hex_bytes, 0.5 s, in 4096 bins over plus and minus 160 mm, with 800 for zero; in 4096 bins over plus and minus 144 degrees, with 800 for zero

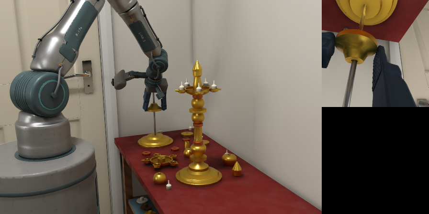R -72 356 1567, -23 84 49, -96 -12 -25, 64. Base. Camera 520, -1 22 97, 100 3 0

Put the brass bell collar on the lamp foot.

A8A776BF7800800800639800800800
